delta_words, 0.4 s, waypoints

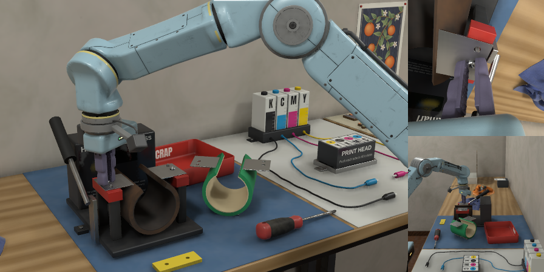R -174 372 910, 0 100 1, -49 1 -87, 10. Camera 497, 0 31 95, 100 0 0

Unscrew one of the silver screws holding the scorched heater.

R right 5 down 2 ccw 51 close 9
